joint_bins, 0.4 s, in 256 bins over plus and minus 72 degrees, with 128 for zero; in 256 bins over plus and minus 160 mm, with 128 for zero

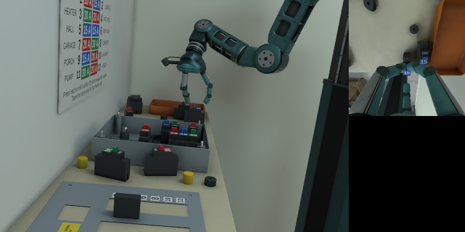R joints 44 11 101 42 -111 102, 376 -189 91, -2 0 -100, -63 -77 1, 35, tips 0 -9 153, 7 4 153, -52 30 153. Torso joints 800. Base. Camera 605 980 300, -15 -96 -23, -99 13 10

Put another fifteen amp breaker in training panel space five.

128 126 121 126 134 122 60 128 128 128 128 128 128 128 128 128 128 128 128 128
